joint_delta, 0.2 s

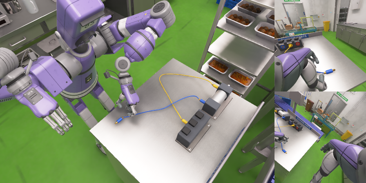R joints 52 114 24 123 -62 90 -140, 300 -294 1312, 0 0 -100, 100 0 0, 96, tips 15 -12 123, 21 106 124, 4 106 125, -13 107 122. L joints 144 29 -111 139 -125 55 -50, 371 -66 1090, -6 -46 -89, -99 13 0, 26, tips 17 -19 106, 16 -75 108, 7 -44 74, -10 -40 66. Torso joints 456. Base. Camera 703 -350 1847, -38 44 -81, 79 62 -3

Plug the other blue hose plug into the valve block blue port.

R500501501500501499500500 L474485497505461508518501t499501500i501500500m500500499r500500500
